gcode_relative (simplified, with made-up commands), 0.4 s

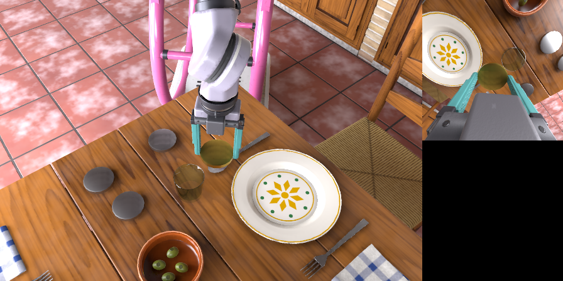R 876 91 116, 0 0 -100, 0 -100 0, 68. Camera 1353 142 742, -62 -8 -78, -13 99 0

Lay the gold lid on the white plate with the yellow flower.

G91 G1 X10.8 Y85.1 Z-28.0 A0.0 B0.0 C0.0 S58.5
